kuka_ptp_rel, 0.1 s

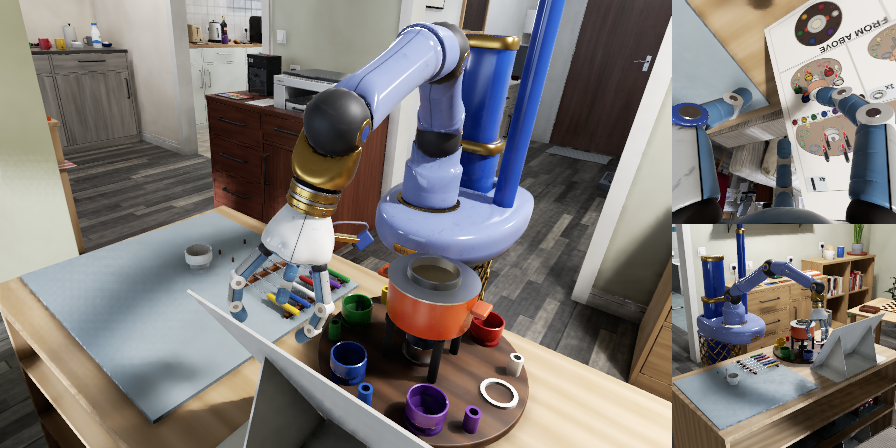R joints -22 49 -18 60 3 61 -22, 699 99 185, 24 -14 -96, 83 55 13, 74, tips 0 -45 147, 39 23 147, -39 23 147. Torso joints 462. Base. Camera 1013 420 531, -72 -54 -44, -62 79 6

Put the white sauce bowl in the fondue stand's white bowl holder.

PTP_REL {A1 2.46, A2 0.20, A3 0.84, A4 -0.69, A5 -0.68, A6 0.87, A7 -5.08}
GRIP(74.3)
